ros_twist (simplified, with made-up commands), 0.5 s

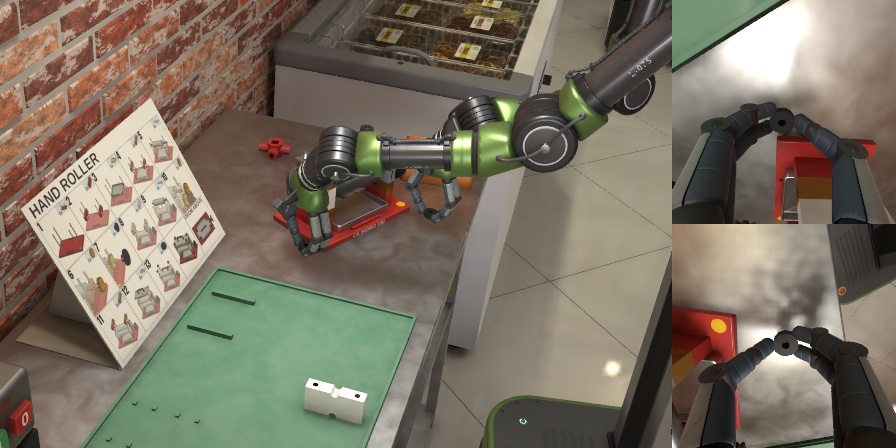R 455 -37 882, 0 -1 -100, -90 43 0, 19, tips 0 -18 145, 12 18 146, -12 17 146. L 686 135 880, 0 -1 -100, 75 -66 0, 18, tips 0 18 145, 12 -17 146, -12 -18 146. Base. Camera 531 1581 1859, 6 -84 -54, -99 -11 7

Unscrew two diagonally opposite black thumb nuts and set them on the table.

right_twist: {linear: {x: 0.000, y: -0.002, z: -0.001}, angular: {x: 0.00, y: -0.01, z: 0.00}}
right_gripper: {position: 0.004}
right_thumb: {thumb_x: 0.000, thumb_y: 0.000, thumb_z: 0.000}
right_index: {index_x: 0.000, index_y: 0.000, index_z: 0.000}
right_middle: {middle_x: 0.000, middle_y: 0.000, middle_z: 0.000}
left_twist: {linear: {x: 0.000, y: 0.000, z: -0.001}, angular: {x: 0.00, y: 0.00, z: 0.00}}
left_gripper: {position: 0.003}
left_thumb: {thumb_x: 0.000, thumb_y: 0.007, thumb_z: 0.004}
left_index: {index_x: 0.000, index_y: -0.005, index_z: 0.003}
left_middle: {middle_x: 0.000, middle_y: -0.006, middle_z: 0.002}
cmd_vel: {linear: {x: 0.000, y: 0.000}, angular: {z: 0.000}}
